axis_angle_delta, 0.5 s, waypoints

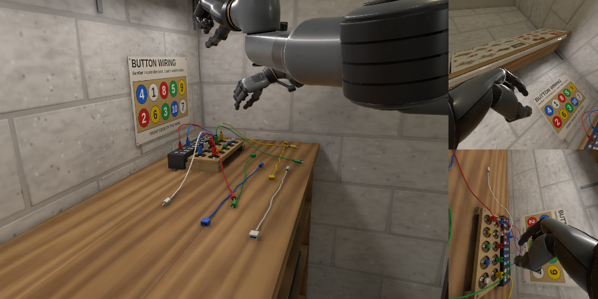R 610 -251 1068, 56 -21 -80, 54 83 16, 12, tips 17 26 124, 25 66 125, 6 44 75, -13 40 66. L 543 121 1289, 70 -42 -57, -49 30 -82, 12, tips 16 -27 124, 25 -66 125, 6 -44 75, -13 -40 67. Base. Camera 152 840 1226, 42 -87 -27, -90 -43 -2

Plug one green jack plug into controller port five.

right position: -0.2 0.0 -0.1; rotation: -0.02 0.78 -0.63 0.4; gripper: 5.1; thumb: 0.0 -3.0 0.0; index: 0.3 3.2 0.1; middle: 0.0 0.0 0.0; ring: 0.0 0.0 0.0
left position: 0.0 0.0 0.0; gripper: 1.2; index: 0.0 0.0 0.0; middle: 0.0 0.0 0.1; ring: 0.0 0.0 0.0
base: 0.0 0.0 0.0
